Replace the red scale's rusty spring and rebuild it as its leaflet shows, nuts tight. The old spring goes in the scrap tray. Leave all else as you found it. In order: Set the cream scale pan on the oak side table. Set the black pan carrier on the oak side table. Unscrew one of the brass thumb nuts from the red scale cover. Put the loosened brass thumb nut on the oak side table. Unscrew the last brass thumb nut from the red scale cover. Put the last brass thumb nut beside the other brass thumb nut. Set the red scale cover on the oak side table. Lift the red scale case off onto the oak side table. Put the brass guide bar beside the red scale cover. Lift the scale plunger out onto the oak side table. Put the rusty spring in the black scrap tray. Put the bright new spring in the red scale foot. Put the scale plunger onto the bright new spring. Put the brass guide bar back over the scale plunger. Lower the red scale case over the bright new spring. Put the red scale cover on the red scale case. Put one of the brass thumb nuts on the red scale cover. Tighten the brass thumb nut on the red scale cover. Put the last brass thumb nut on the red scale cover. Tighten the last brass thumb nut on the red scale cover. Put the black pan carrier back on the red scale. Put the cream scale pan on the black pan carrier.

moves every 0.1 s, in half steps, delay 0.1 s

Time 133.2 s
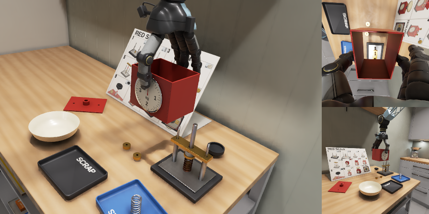C529 R507561408501600501570498572104t500434676i530597676m500561679r470595676e429440337

R428568562e500516536
R430568561
R430568559
R428566562
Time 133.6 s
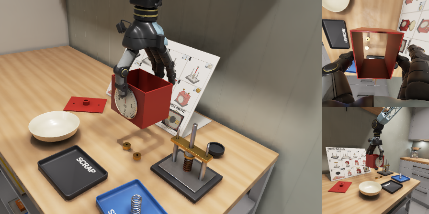C529 R492576421501600501570498572104t500434676i530597676m500561679r470595676e428443345

R428568562
R430568559
R437564555
R444556546
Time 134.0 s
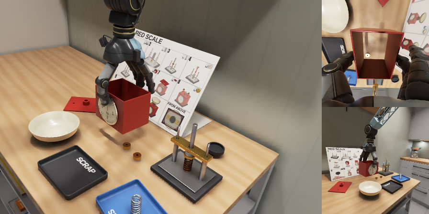C529 R477590433501600501570498572104t500434676i530597676m500561679r470595676e426449356

R465548530
R485542512
R498532500
R500522498
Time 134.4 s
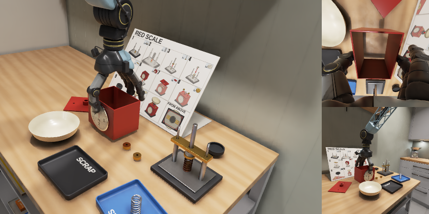C529 R471601439501600501570498572104t500434676i530597676m500561679r470595676e425454364

R500508500
R500502500
hold
hold
R500498500
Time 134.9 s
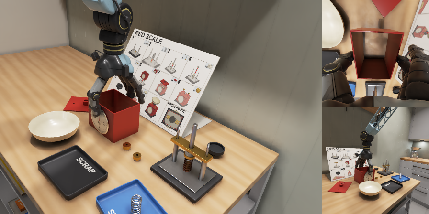C529 R471603439501600502570498572104t500433676i530597676m500560679r470595676e426455365

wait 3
Rt500518500i500499500m500472497
R500502500500498502500t500508501m500488500
Rt500499500i500501500m500500501
Ri500501500m500501500
hold
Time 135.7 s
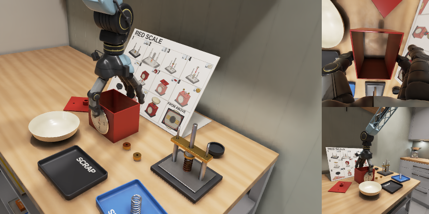C529 R471603439501600502569498572105t500432676i530597676m500561678r470595676e427455364

Rt500499500m500501500
Rt500498500m500502500
R500498500t500496501m500504500
R500476500t500496501
R500448498t500496501i500509495m500505500r500510495
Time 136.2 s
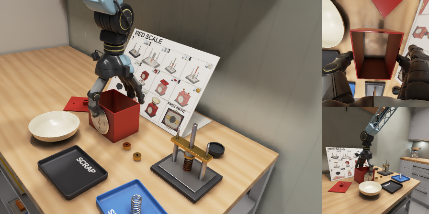C529 R471603439500600502569498572113t500429676i530598676m500565679r470595676e427455364

R504426496t500496500i500515491m500507500r500519489
R507422491t500494499i500526482m500500499r500528481
R526440479t500498499m500494499
R546460461t500503499m500490499r500513490
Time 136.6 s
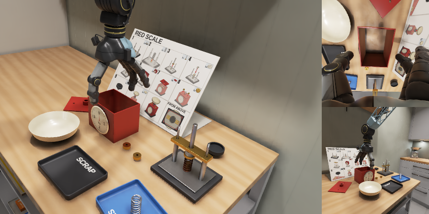C529 R472588438501600502569498572122t500424676i530617664m500568678r470616663e423449359

R567478443500500500500t500506500m500489500
R575484432t500506500m500489500
R579484428500502498500t500508500m500488501
R581484429t500509499m500488500
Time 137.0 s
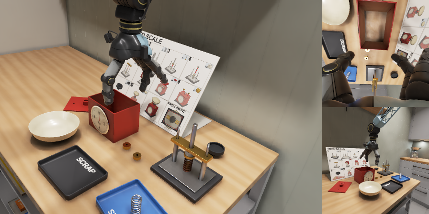C529 R488583424501600502569497572101t500429676i530624657m500554678r470625657e428446350

R581484429t500511500m500488500
R581486427t500511500m500488500
R581484427t500511500m500488500
R581484429502502498500t500510500m500488500
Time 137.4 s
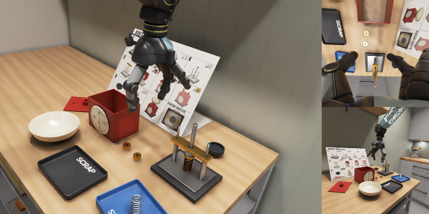C529 R503580411502600502569497572079t500439676i530624657m500542678r470625657e432446344

R581484429t500510500m500490500
R581484429t500510500m500495500
R577486432t500511500m500496500
R572488434t500512500m500498500
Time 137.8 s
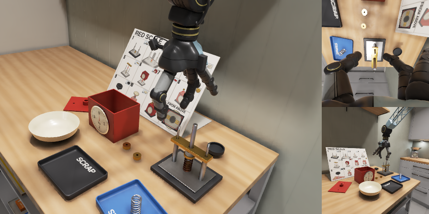C529 R520577396503600503570496571058t500450676i530624657m500531678r470625657e438446337

R555494450t500512500
R537504468t500512500e522508482
R517532486t500501499m500497499r500499501
R505558493t500506498i500498502m500488497r500495504
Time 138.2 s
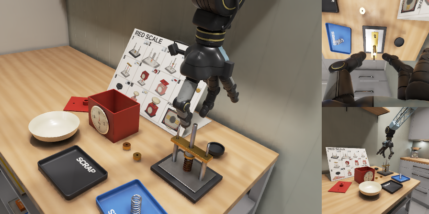C529 R530577387503600503570496571043t500463676i530624657m500530678r470625657e444448332

R500572498t500502500i500500499m500501500r500499500
R498568502t500504500m500503501r500501499
R500542500t500503501
R498518500t500503500i500502498m500495499r500500501
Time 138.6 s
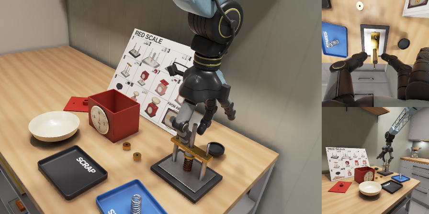C529 R530591387502600503570497571039t500466675i530621661m500528678r470624657e449453334

Rt500500501i500505496m500501500r500501500
Rt500501500i500503497
Ri500505496
Ri500505496
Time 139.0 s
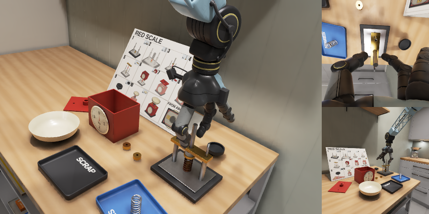C529 R530591387503600503570496571038t500467676i530620661m500528678r470624658e449454335

Ri500505496
hold
hold
R498516502
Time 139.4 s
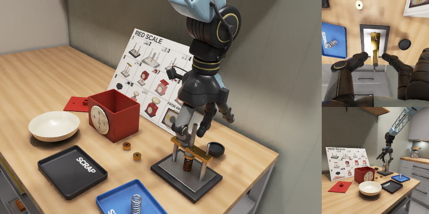C529 R530591387503600503570496571038t500468676i530624658m500529678r470623658e449454335

R498532502
R498538502500498500500
R500530500t500502500m500499500
R500522500t500505500m500495500
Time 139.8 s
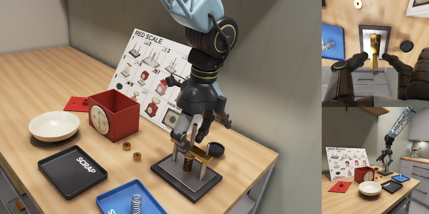C529 R530597388503600503569496572038t500468676i530623658m500529678r470623658e451456336

R500516500t500508500m500492500
R500510500t500511500m500489500
Rt500502500m500498500r500501499
Rt500505498i500499501m500493497r500499501
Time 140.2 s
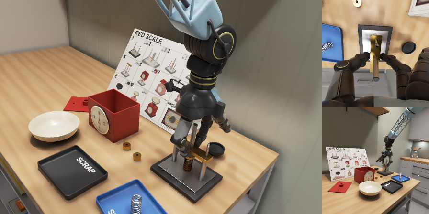C529 R530600387503600503569496572024t500474676i530623658m500522678r470623658e453458337

Rt500509496i500495504m500485493r500495504
Rt500513495i500492507m500480492r500492506
Ri500491507r500491507
R500496500t500514496i500492506m500480493r500492506
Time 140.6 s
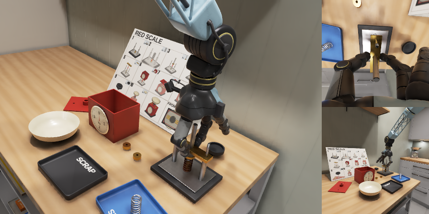C529 R530600387503600503569496572022t500475675i530618663m500521677r470617664e453458337

R500488500i500492506r500492505
R500476500i500492505r500492505
R500456500r500492505
R500438500t500513495i500497502r500492505
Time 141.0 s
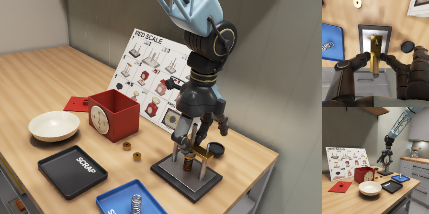C529 R530597387503600503569496572022t500476676i530608670m500521678r470607670e452457336

R500424500i500496502r500492504
R500420500500498500500
R500428500
R500442500i500496502m500479492r500496502
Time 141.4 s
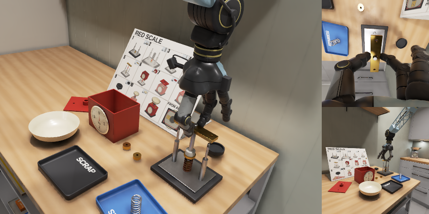C529 R530581387503600503569495573022t500476675i530602673m500521678r470598675e445450333

R500466500
R500486500i500496502
hold
hold
R494488505i500498501
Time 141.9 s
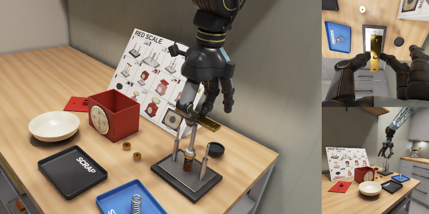C529 R530577387503600503569496573022t500476675i530599675m500521678r470595676e444448332

R487480511500498500500
R467484532500492500500
R447498550500488500500
R431508567500484500500
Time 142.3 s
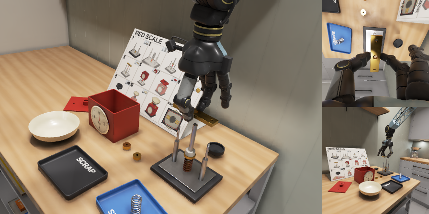C529 R527574390503600503567496574022t500476675i530597676m500521678r470595676e442447332

R421510574500484500500
R417512577500480498500
R418514579500478498500
R418516579498478500500
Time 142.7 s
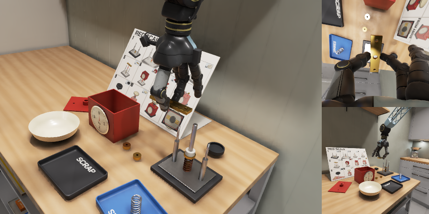C529 R512576405503600504558495582022t500476675i530597676m500521678r470595676e436445338

R420516579498478500500e485506532
R418518579500480500500
R417516577502480500500
R418516579500480500500
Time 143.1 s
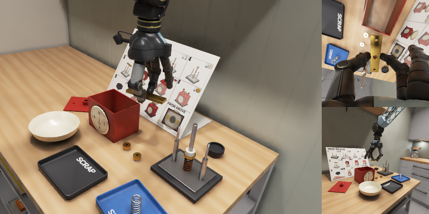C529 R495580421503600503544496589022t500476675i530597676m500521678r470595676e432446345

R420516579500480500500
R420518579500480500500
R418516579500480500500
R418516579500480500500
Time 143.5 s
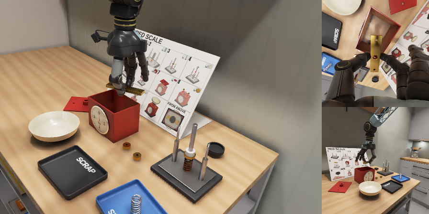C529 R478584437503600503531496595022t500476675i530597676m500521678r470595676e428448354

R420516579500480500500
R421518576502478500500
R419518577502478500500
R423524572500482500500
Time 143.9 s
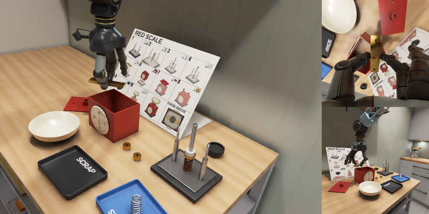C529 R461588453502600503517497599022t500476675i530597676m500521678r470595676e423452363

R429534568500484500500
R440556558500486500500
R449576549502488500500
R456588543502490500500
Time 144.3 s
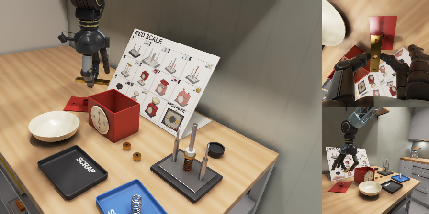C529 R446595467502600503505497600022t500476675i530597676m500521678r470595676e420459374

R461584534502490500500
R476568523
R491550509
R500534500
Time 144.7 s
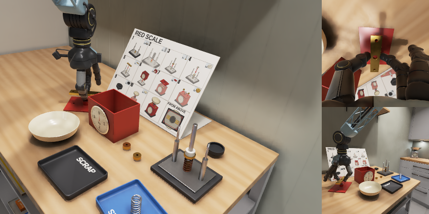C529 R439613475502600503498497600022t500476675i530597676m500521678r470595676e419470384

R500522498
R498510498
hold
R500500500
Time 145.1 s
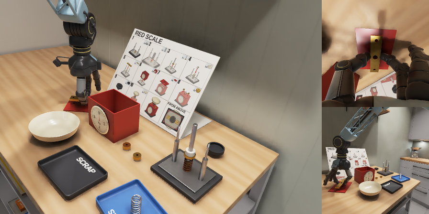C529 R439618475502600504498496600022t500476675i530597676m500521678r470595676e420473386

hold
R500502500t500509497i500499500m500484494
R500502500500498500500t500503499m500495498
Rt500499500i500501500m500501500
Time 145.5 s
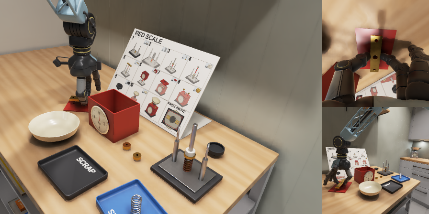C529 R439618475502600504498496600022t500476675i530596676m500521678r470595676e420473386

Ri500501500
Rt500499500m500501500
R500500500
Rt500497500m500503500
Rt500494500i500509495m500506500r500510495
Rt500493500i500515491m500506500r500517491
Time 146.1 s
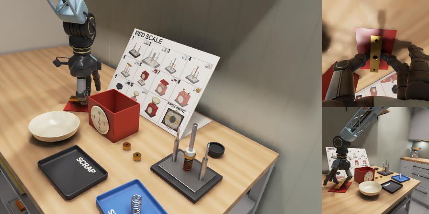C529 R439618475502600504497496600029t500473676i530597676m500525678r470595676e420473386

R500488500t500496500i500520487r500522486
R500462500t500499500i500518487r500519487
R505434493t500503500i500514489m500497500r500515488e499466472
R518420482500504500500t500505500i500509493m500496500e504456459
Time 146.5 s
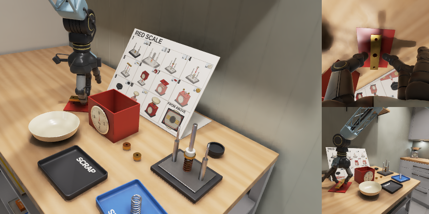C529 R439613475502600504497496600038t500468676i530618662m500530678r470618662e419471385

R535420466498510500500m500496500
R549422453500514500500t500505500m500496500
R555430446500514500500t500501500m500498500
R557438446500512502500t500505499i500499501m500492498r500497503
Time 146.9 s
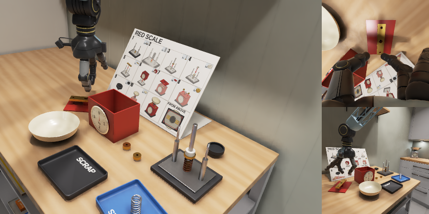C529 R446597467503600504504495600028t500473676i530624658m500525678r470625657e420461376

R555452448498512502500t500502500i500501499m500499500r500499500
R557468446498514500500t500503499i500501499m500496499r500499501
R562480439500518500500t500499500m500502501r500501499
R573484430500520500500t500502500m500497500r500503497
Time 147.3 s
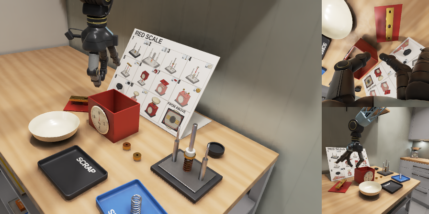C529 R458588456502600504514495599022t500476675i530623659m500521677r470621660e422454365

R579484426500520500500t500506498i500498501m500490497r500499500
R579484424500520500500t500511497i500494505m500484494r500495504
R579484424500520500500t500498501i500504496m500504501r500503497
R579484424500520500500i500508493r500507494
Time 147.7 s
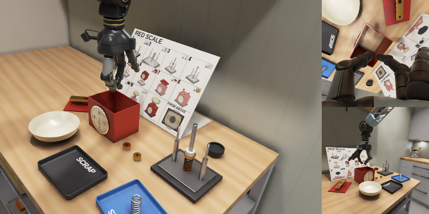C529 R474585441503600505528495596006t500482673i530617664m500511674r470616664e426449357

R579482424500520500500r500511491
R579482424500520500500i500505496r500508493
R579484424500520500500r500503497
R579484424500520500500
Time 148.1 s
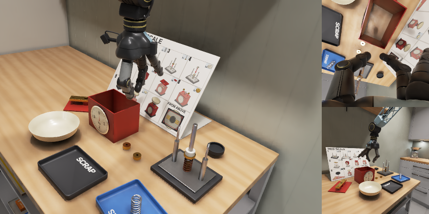C529 R490582425504600505541494591023t500476676i530625657m500522678r470625657e429446348

R579482424500520500500e526494459
R579482424502520500500
R581484423502520500500
R579484426500520500500
